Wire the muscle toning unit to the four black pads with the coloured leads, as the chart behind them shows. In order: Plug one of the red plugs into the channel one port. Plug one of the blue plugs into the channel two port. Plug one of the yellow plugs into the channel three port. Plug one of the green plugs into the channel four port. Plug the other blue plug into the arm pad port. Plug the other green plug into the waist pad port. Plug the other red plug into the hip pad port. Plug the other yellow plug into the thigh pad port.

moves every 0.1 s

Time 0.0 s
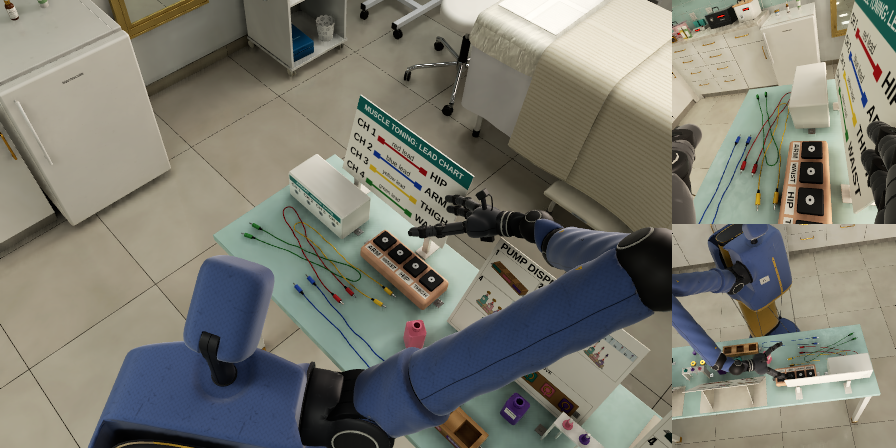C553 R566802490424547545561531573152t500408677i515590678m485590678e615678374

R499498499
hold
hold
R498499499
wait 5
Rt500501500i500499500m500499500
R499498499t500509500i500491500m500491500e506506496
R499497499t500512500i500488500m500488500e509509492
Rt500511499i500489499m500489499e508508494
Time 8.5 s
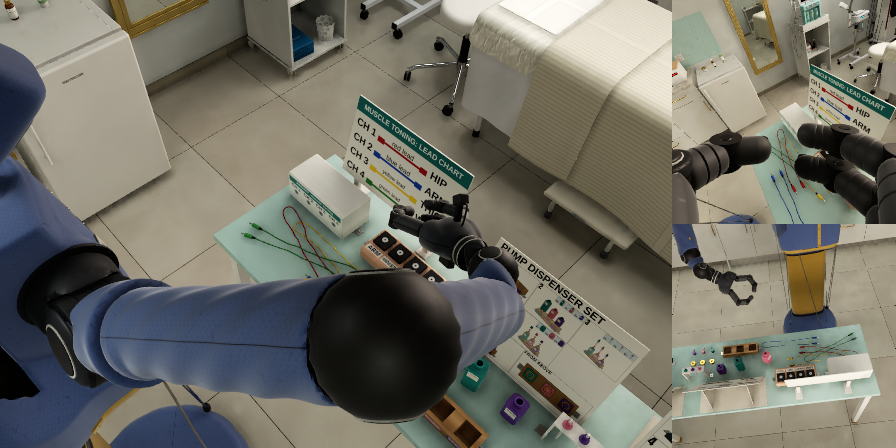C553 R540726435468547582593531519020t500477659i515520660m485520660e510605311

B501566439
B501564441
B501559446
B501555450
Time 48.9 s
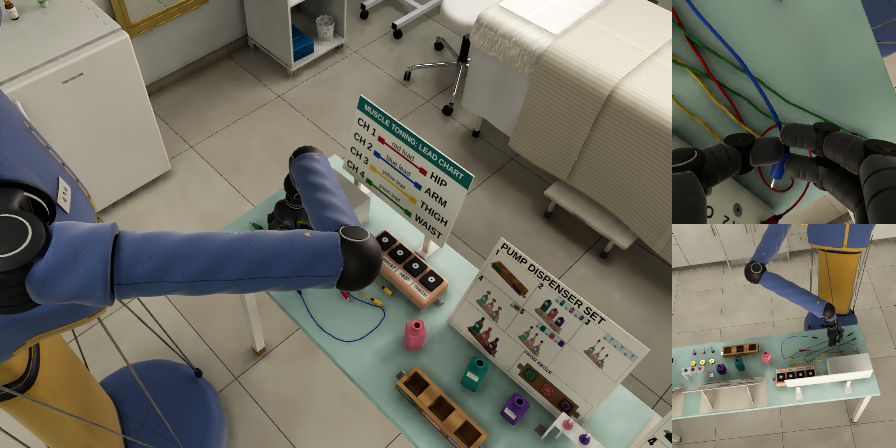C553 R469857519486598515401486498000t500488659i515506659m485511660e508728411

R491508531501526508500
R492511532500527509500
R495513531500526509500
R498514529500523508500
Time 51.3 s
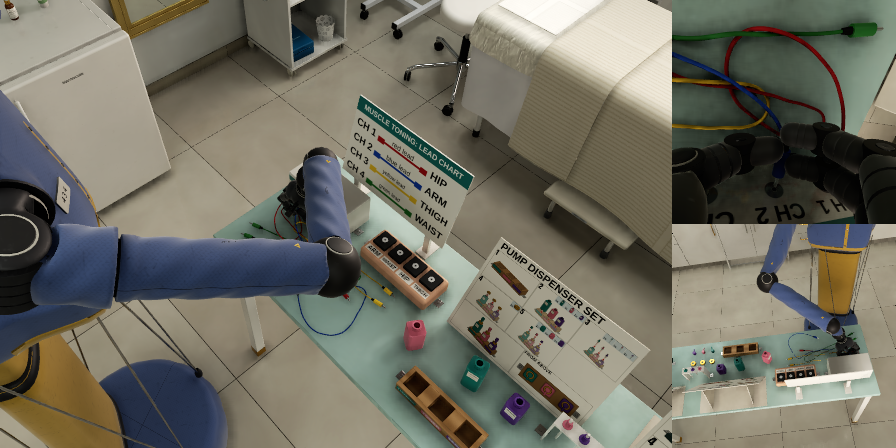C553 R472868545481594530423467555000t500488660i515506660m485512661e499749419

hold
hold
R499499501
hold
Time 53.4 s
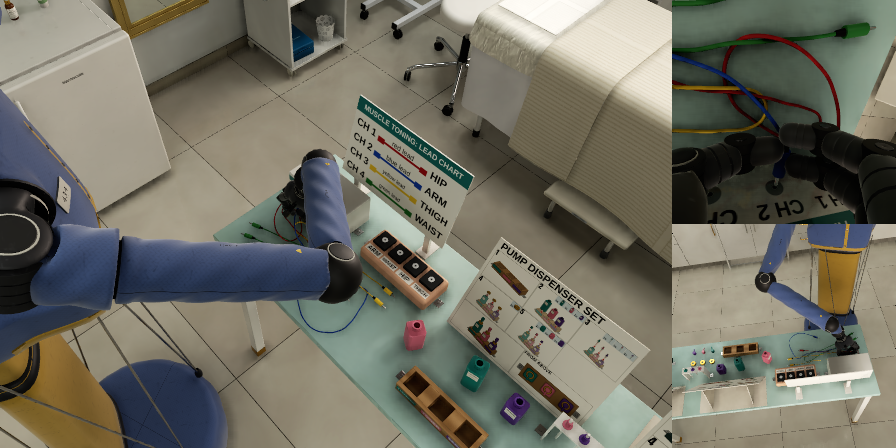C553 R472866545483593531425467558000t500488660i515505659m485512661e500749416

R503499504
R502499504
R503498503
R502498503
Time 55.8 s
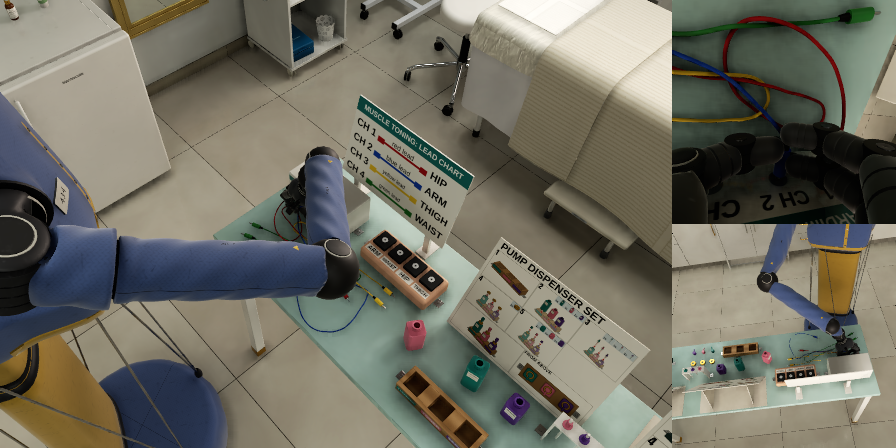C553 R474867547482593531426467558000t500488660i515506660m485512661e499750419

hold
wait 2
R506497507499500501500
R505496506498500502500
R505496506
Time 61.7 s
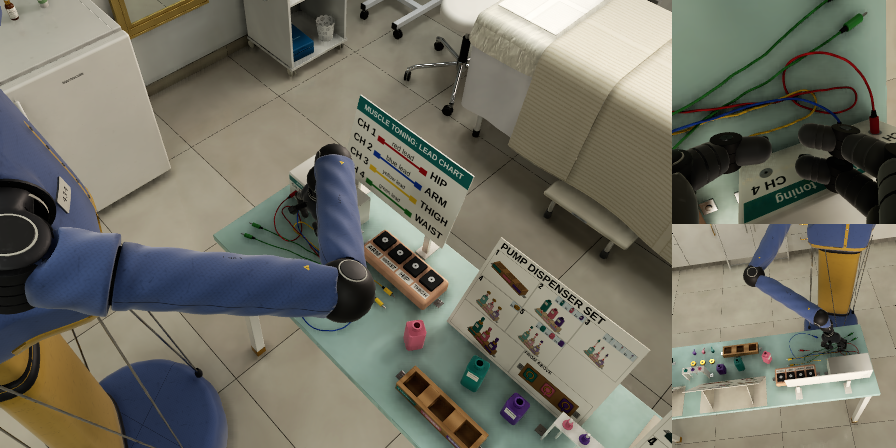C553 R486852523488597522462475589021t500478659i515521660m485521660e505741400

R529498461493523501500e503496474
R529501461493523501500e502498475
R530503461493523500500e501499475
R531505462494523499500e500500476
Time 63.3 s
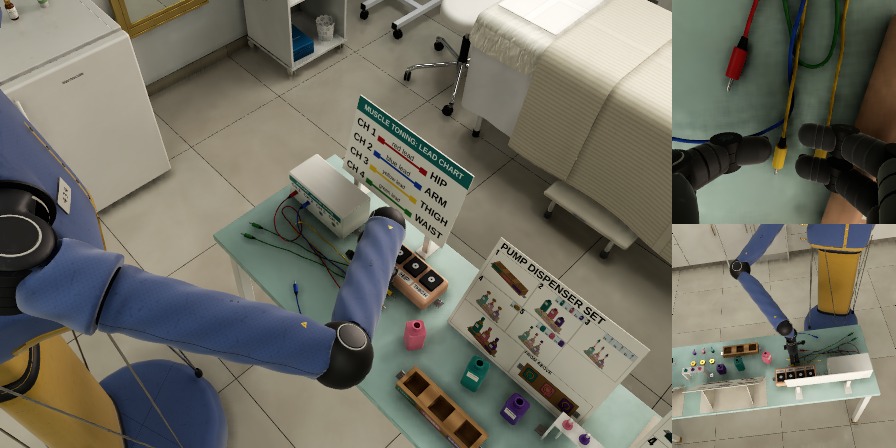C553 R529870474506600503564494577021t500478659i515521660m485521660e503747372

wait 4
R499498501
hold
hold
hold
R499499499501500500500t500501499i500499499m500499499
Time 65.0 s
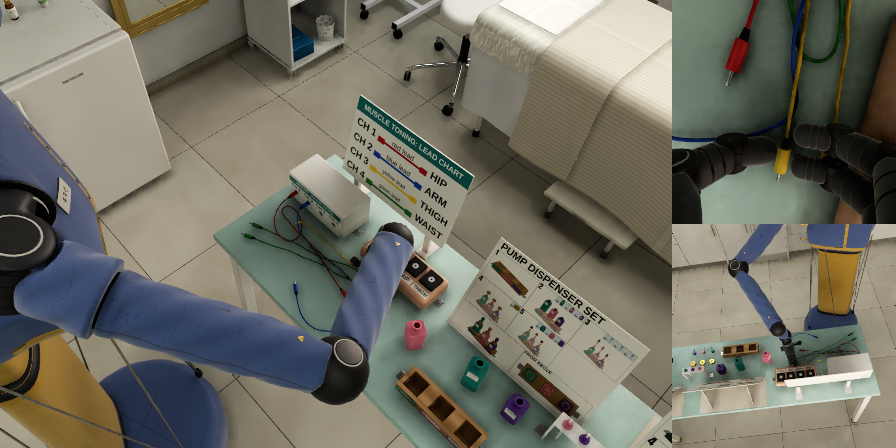C553 R530874472499599511564492577012t500482658i515517660m485517660e501749366

R501503500t500499500
R501502499
hold
hold
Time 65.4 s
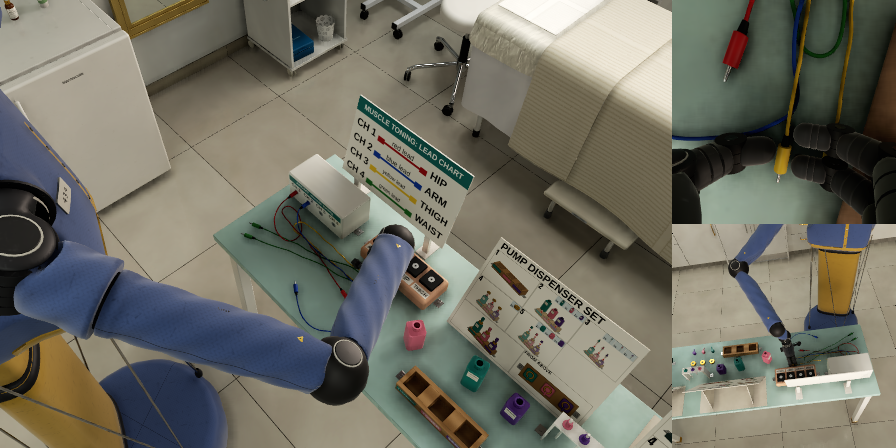C553 R530875472499599511564492577013t500481658i515517660m485517660e501750366

hold
R499498501
Rt500505500i500495500m500495500
R498498502
Ri500495500m500495500
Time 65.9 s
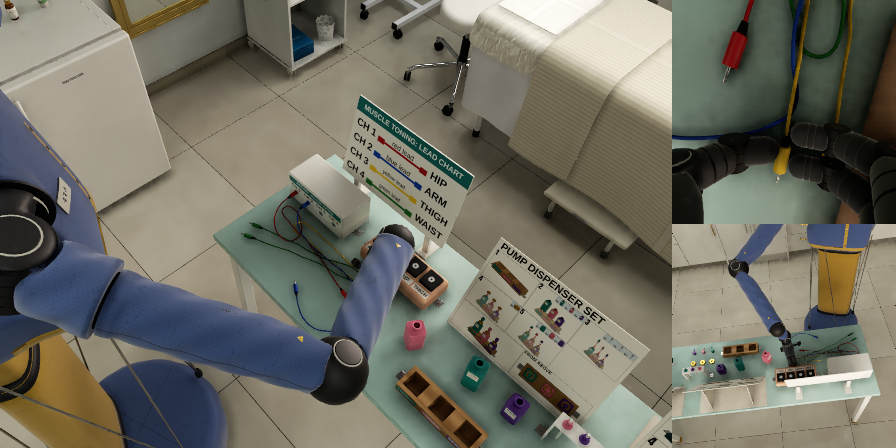C553 R530875472500599511564492577006t500485658i515514660m485514660e501750366

Rt500504500i500495500m500495500
Rt500499500i500495500m500499500
Ri500494500
Ri500494499m500500499
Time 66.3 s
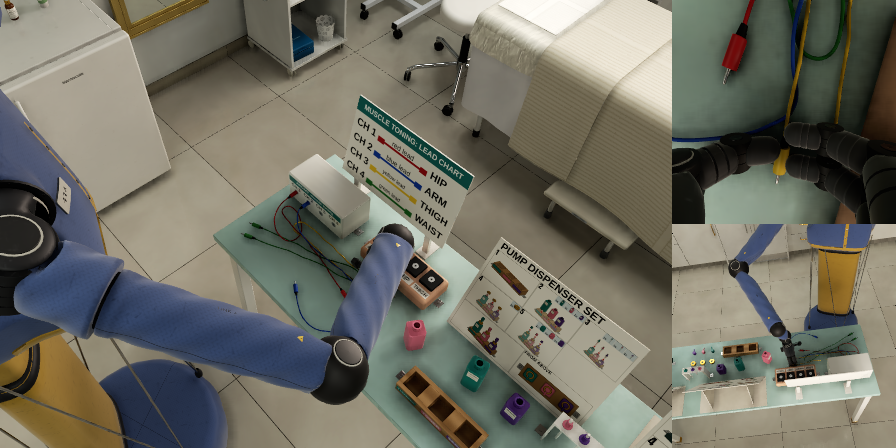C553 R530875472500599511564492577003t500485659i515509661m485512661e501750367

Ri500494499
Rt500507497i500496497m500494497
Rt500514492i500492494m500489494
Rt500520488i500487491m500484491
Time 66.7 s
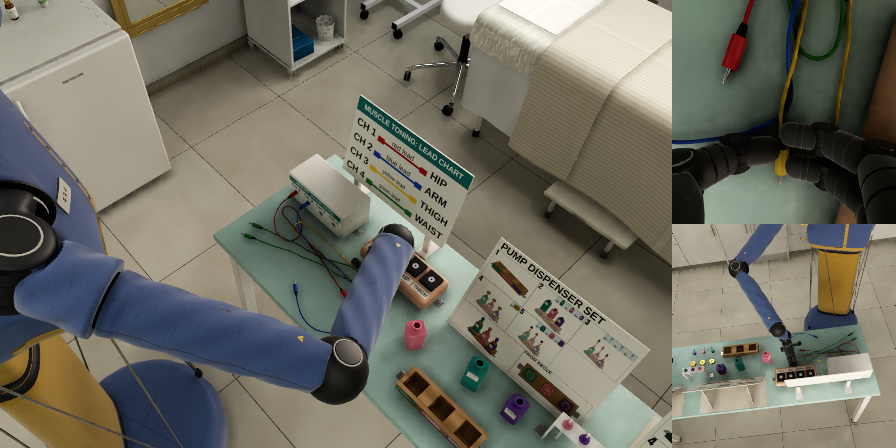C553 R530875472500599511564492577001t500485659i515505660m485512660e501750367

hold
Rt500519487m500483491
Rt500518488i500492495m500480489
Rm500482491
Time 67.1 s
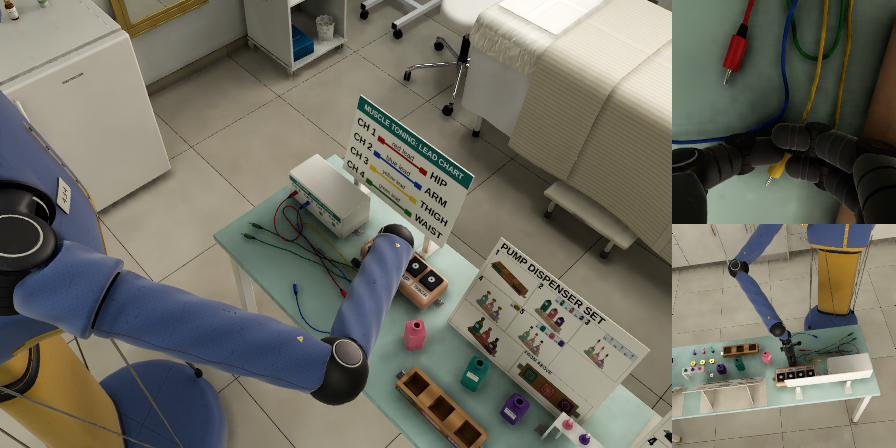C553 R530875472500599511564492577000t500489658i515499657m485512660e501750366

R498496501
R498488500500499500500
R498482501500496500500t500517488i500491494m500481490
R495480503501491500500
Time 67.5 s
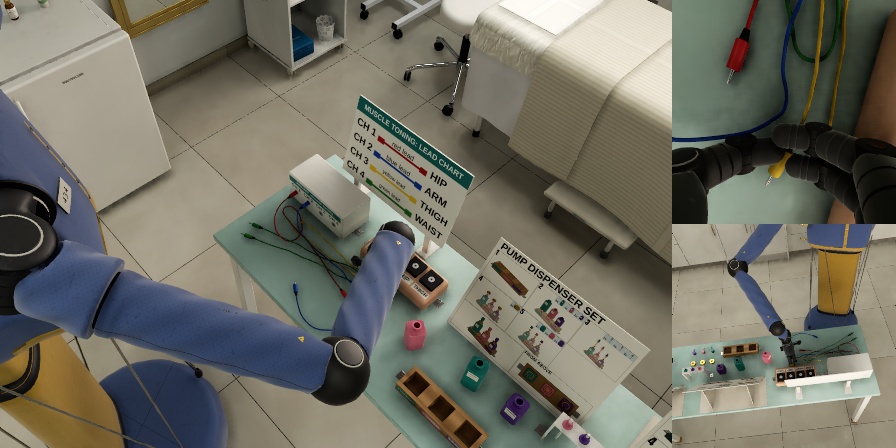C553 R530871472499599511562492578000t500489659i515499657m485512661e502748366

R490481507502486500500e505488500
R486480511502482500500
R481479516503478501500
R476481520504474501500
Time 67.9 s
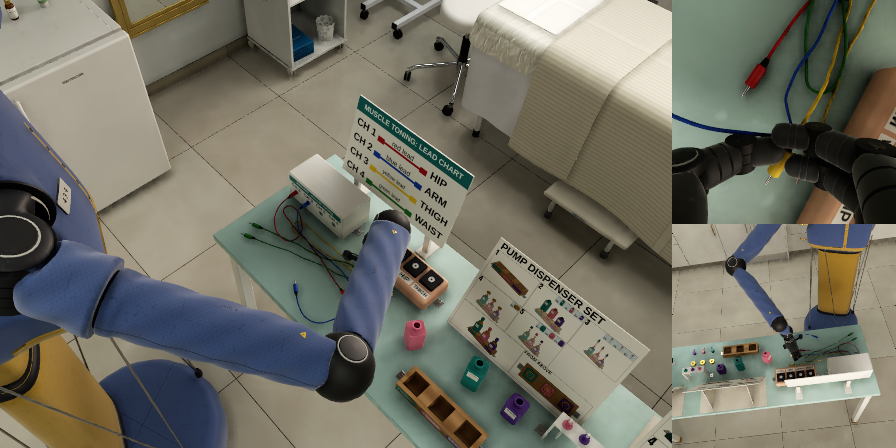C553 R524863477496599514539489591000t500489659i515499657m485512661e504743366

R472484523504473500500
R469487526505472500500
R468489528505472500500e504495516
R467491529505473500500e504495518
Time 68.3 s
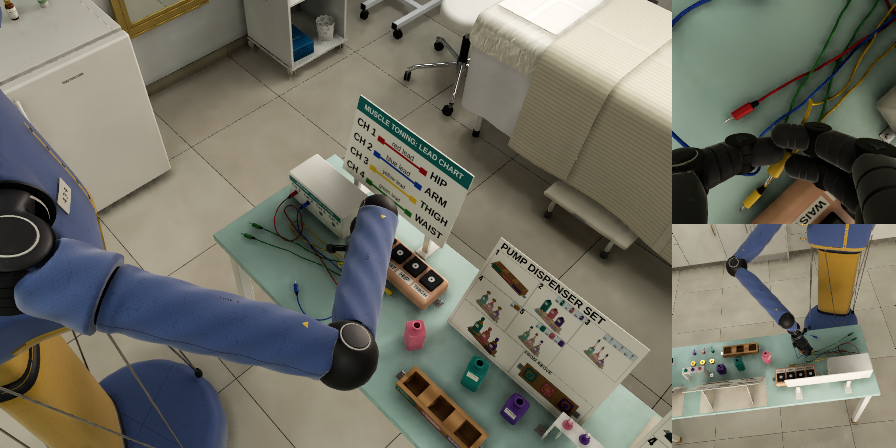C553 R512857488489598518499482598000t500489659i515499657m485512661e505740371

R467495530506474500500e502499519
R465498532507474499500e501503520
R466500532507475499500e500504521
R466502532507477499500e500505524
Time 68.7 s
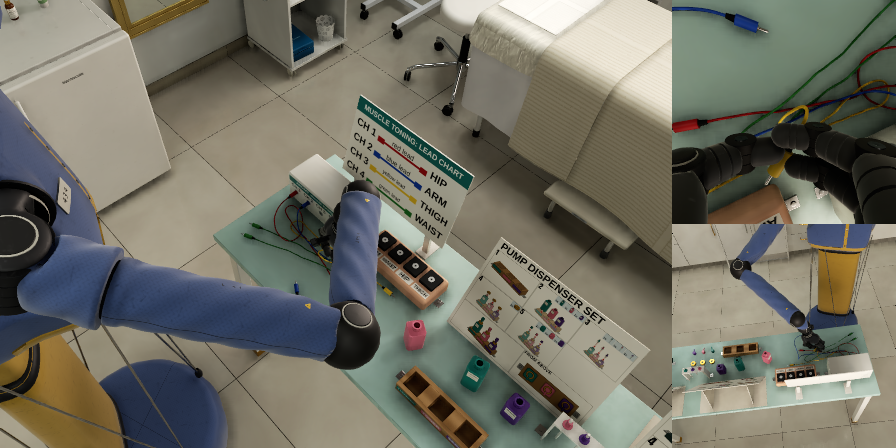C553 R497857501483596522462473589000t500489659i515499657m485512661e506740380

R468504533507479498500
R469507532506481498500
R472508531505484499500
R474510531504489499500
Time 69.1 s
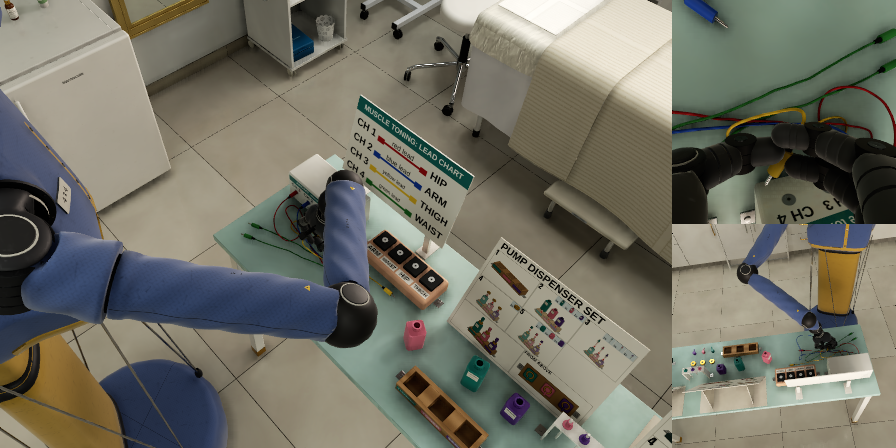C553 R485860515478594524438467571000t500489659i515499657m485512661e505743391

R477512533503494499500
R483513534
R491511531e494507533
R501507524e496503526
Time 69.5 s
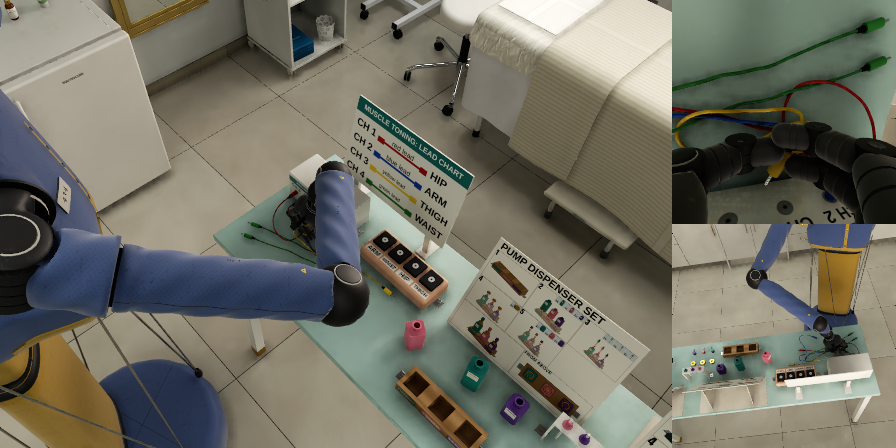C553 R478865528477594525434466567000t500489659i515499657m485512661e502748405

R507503516500500500500
R505500507
hold
hold
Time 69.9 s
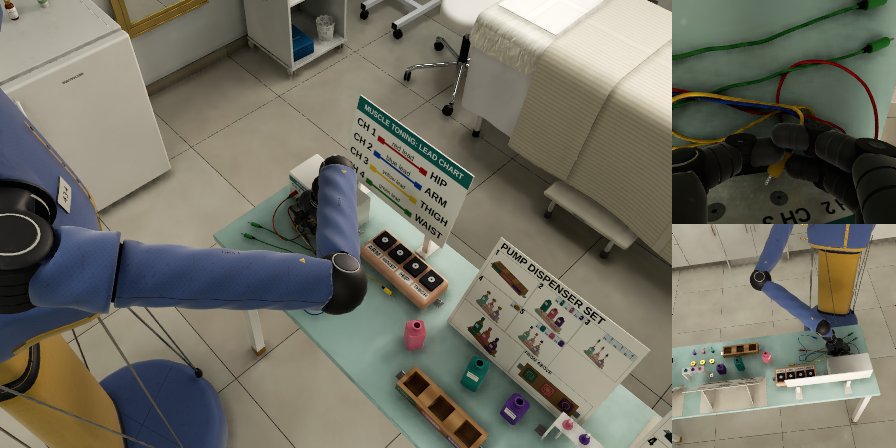C553 R480866533477594525434466567000t500489659i515499657m485512661e502748409

hold
hold
hold
hold
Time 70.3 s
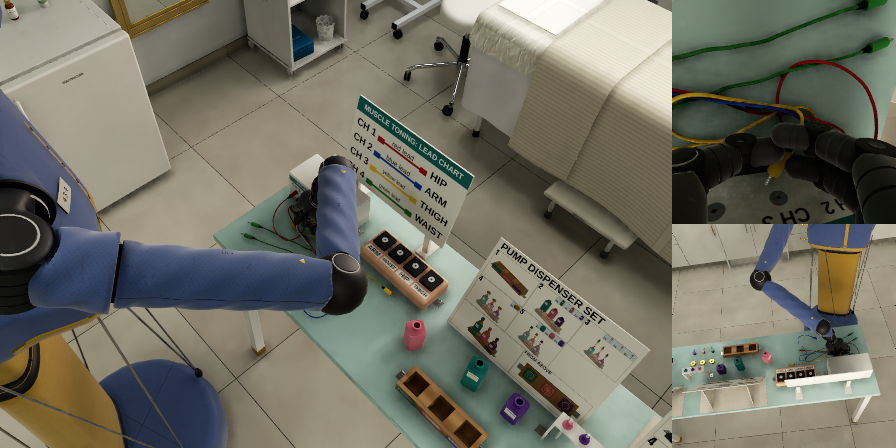C553 R480866533477594525434466567000t500489659i515499657m485512661e502748409

hold
hold
hold
hold
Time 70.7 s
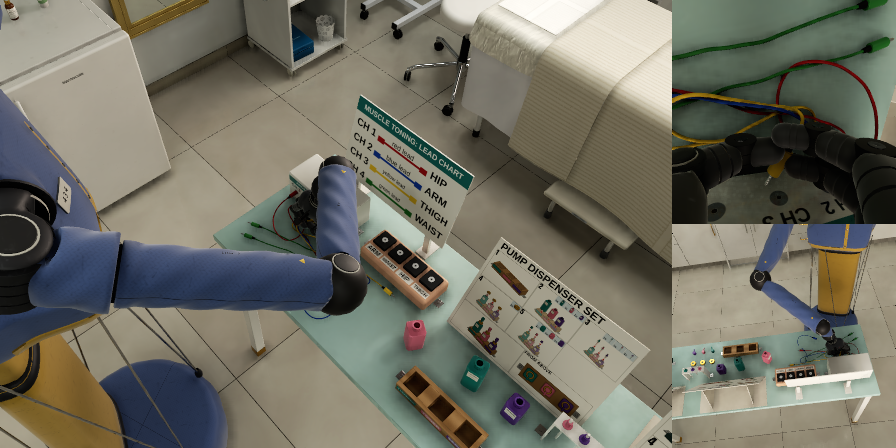C553 R480866533477594525434466567000t500489659i515499657m485512661e502748409

hold
hold
hold
hold
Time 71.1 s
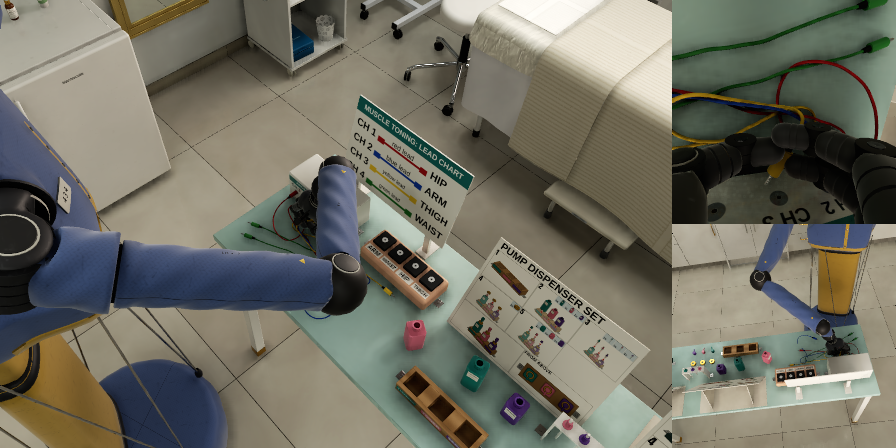C553 R480866533477594525434466567000t500489659i515499657m485512661e502748409

hold
hold
R496491498500496498500
R492483495499492495500
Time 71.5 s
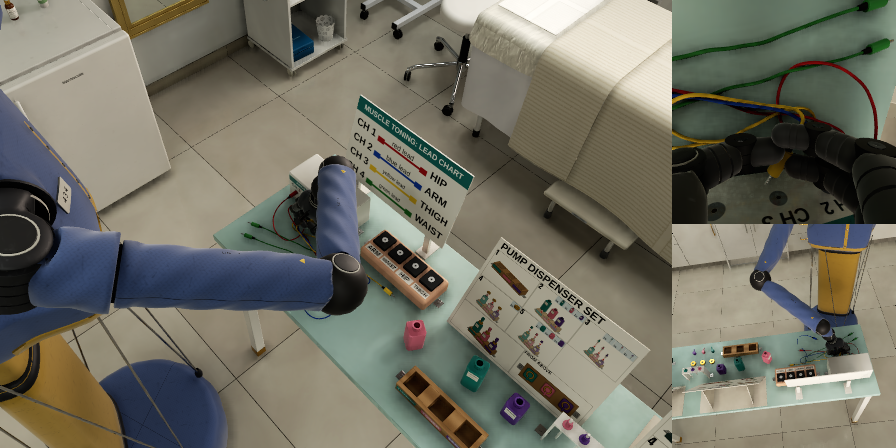C553 R479865532477594525432466565000t500489659i515499657m485512661e502747409

R486481489498489493500
R480485484497487493500
R478489480497485493500
R476493478497484492500
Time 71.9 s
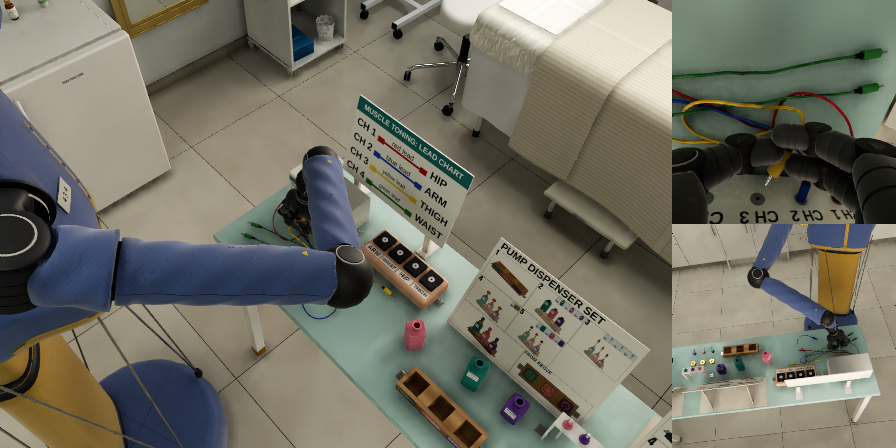C553 R473859525484597519418476552000t500489659i515499657m485512661e504740409

R474497477497484493500e503487505
R474499477496485493500
R475501478495484493500
R475505478495484494500
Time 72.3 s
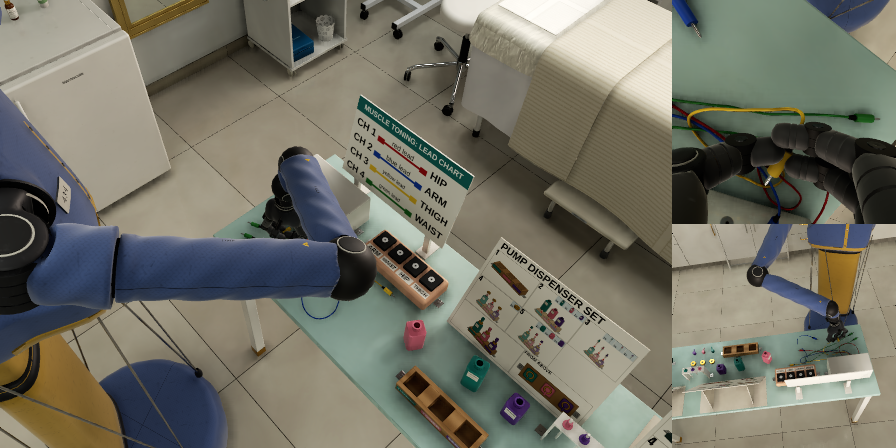C553 R462859515491599511406488532000t500489659i515499657m485512661e505736411

R476508479495484494500
R476511480495485494500
R480515483495485495500
R485518487495487496500
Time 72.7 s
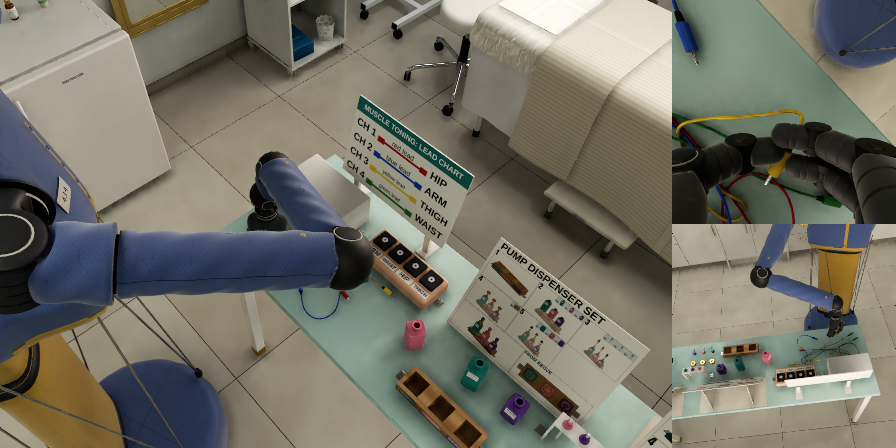C553 R454864506498600503401497510000t500489659i515499657m485512661e504736417

R490520493497491497500
R495519497498496498500e496508508
R498511500
hold
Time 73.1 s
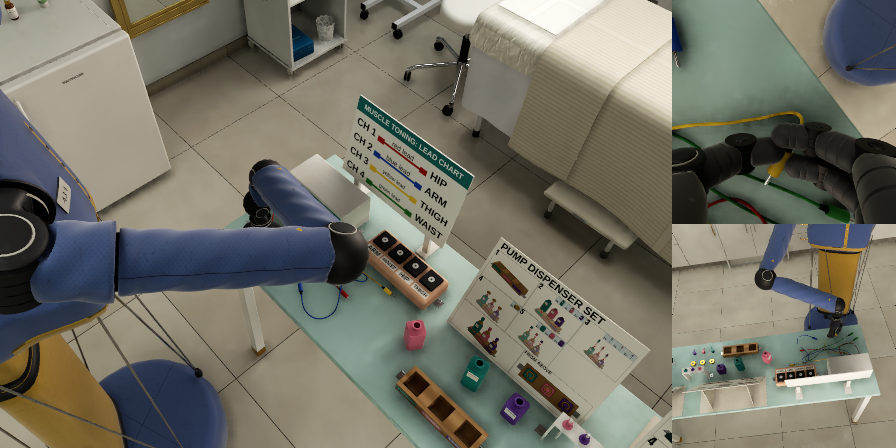C553 R451872504500600500400500502000t500489659i515499657m485512661e502739421

R499499500
hold
R499499500500499500500
R499501500
R499503500
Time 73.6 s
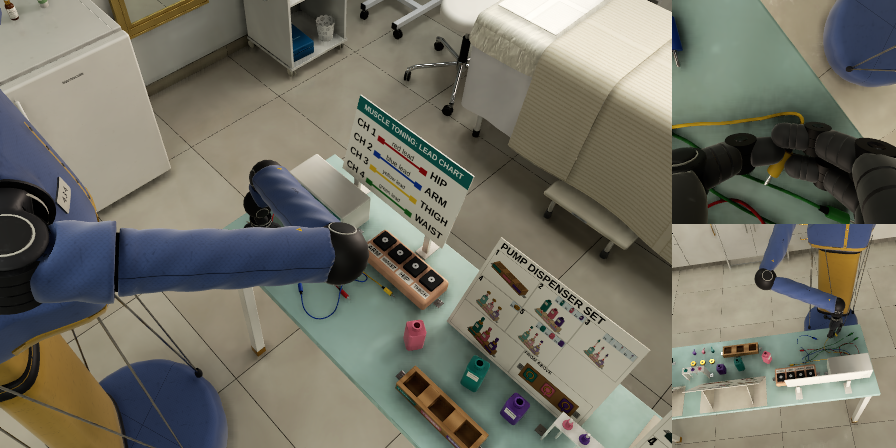C553 R452872504500600500400500501000t500489659i515499657m485512661e502739421

R499504500500500501500
R499504500
R499505500
R499504500
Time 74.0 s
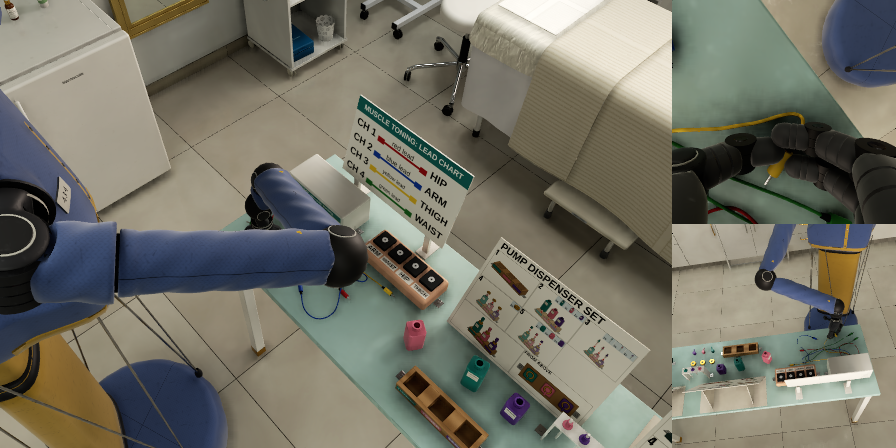C553 R451874503499600500400499501000t500489659i515499657m485512661e502741420

R499502500
hold
R499499501
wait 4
Rt500517488i500492494m500482490
Rt500510493i500500498m500489494
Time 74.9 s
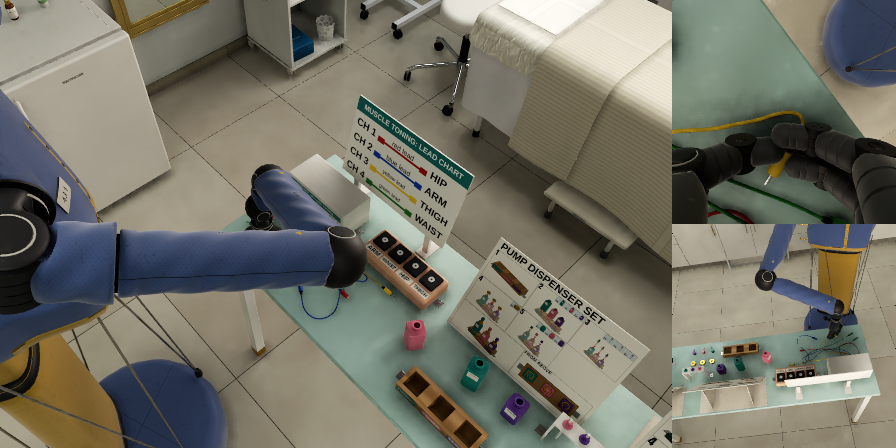C553 R452875503499600500400499501000t500489659i515499657m485512661e502741420

Rt500498498i500512501m500500497
Rt500492500i500514502m500506499
Rt500491501i500517504m500506500
Rt500493501i500515504m500506501
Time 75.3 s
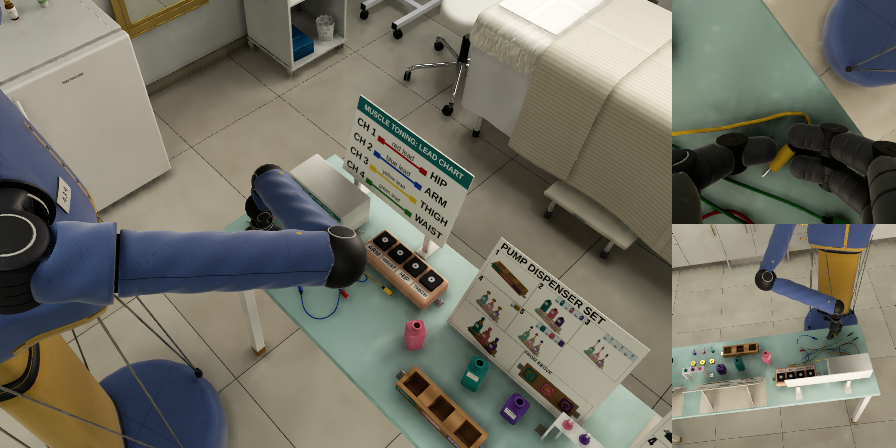C553 R452875503499600500400499501012t500481659i515514659m485517660e502741420

Rt500498500i500510502m500502500
Ri500507501
Rm500499500
R499499500501500499500i500502500
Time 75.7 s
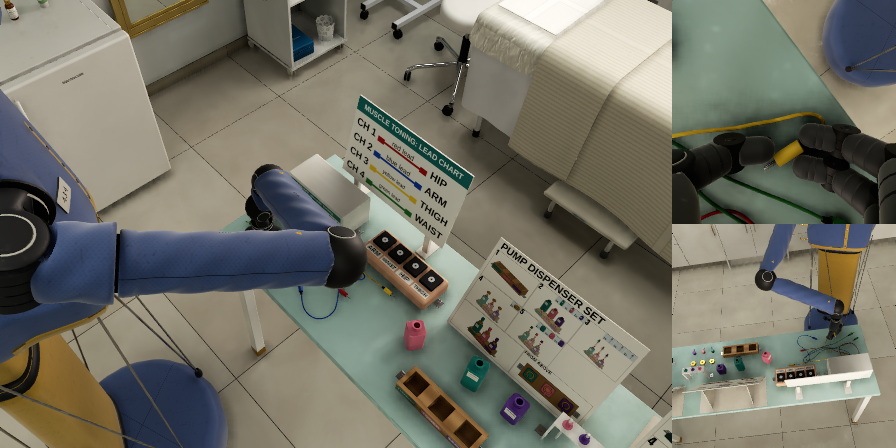C553 R452875503499600500400499501017t500481658i515522660m485518660e502741420

R499499500502500499500i500500501
R498500500502500500500i500499500
Ri500498500
Ri500498500
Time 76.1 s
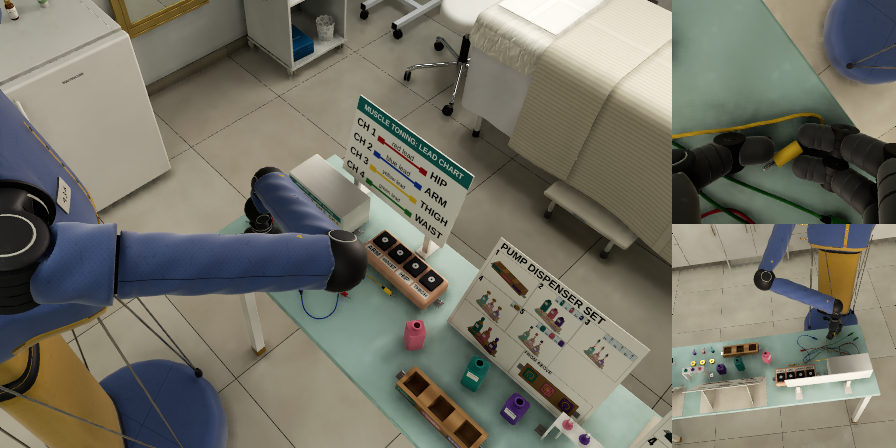C553 R451875503500600502400500501016t500481658i515520660m485518660e502742418

Ri500497500
hold
Ri500498500
hold
